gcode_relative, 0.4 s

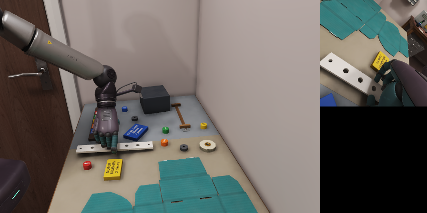R 341 313 11, 0 0 -100, 29 -96 0, 18, tips 17 24 107, 17 68 108, 6 45 63, -10 43 56, -22 42 51. Base. Camera 605 -289 483, -16 88 -45, 99 17 -3

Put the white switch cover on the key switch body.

G91 G1 X-0.5 Y0.4 Z5.8 A0.0 B0.0 C0.0 S2.6
